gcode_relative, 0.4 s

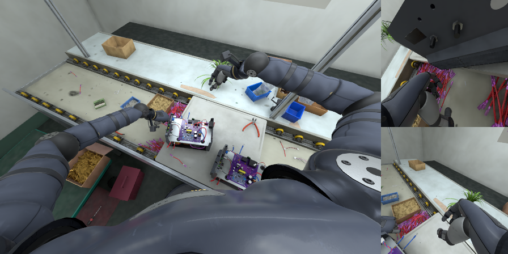R 552 -218 313, 6 45 -89, 99 -13 0, 9, tips 15 30 125, 16 65 126, 6 44 74, -10 40 66, -22 39 60. L 559 58 39, 6 16 -99, -27 95 14, 33, tips 16 -14 110, 16 -80 111, 6 -44 74, -10 -40 66, -22 -39 59. Base. Head -13 60. Camera 116 -15 731, 49 -11 -86, -23 -97 0

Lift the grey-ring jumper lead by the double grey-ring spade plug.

T1 G91 G1 X0.0 Y0.0 Z0.0 A0.0 B0.0 C0.0 S8.8
T2 G91 G1 X-1.7 Y-4.3 Z-10.4 A0.0 B0.0 C0.0 S33.2
